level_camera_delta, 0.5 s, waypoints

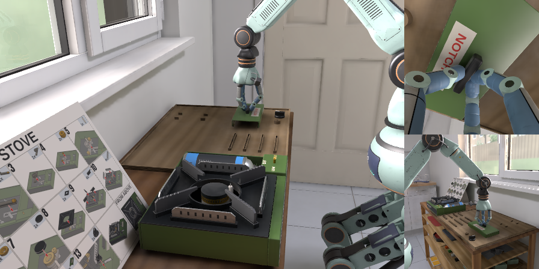R 146 437 1363, 0 100 0, -98 0 21, 4, tips 0 -17 146, 4 4 145, -6 4 145. Base. Camera 497, -1 37 93, 100 3 0

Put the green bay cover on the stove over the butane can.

R480430430501473500529t500530480i468480467m532481468 B500500500
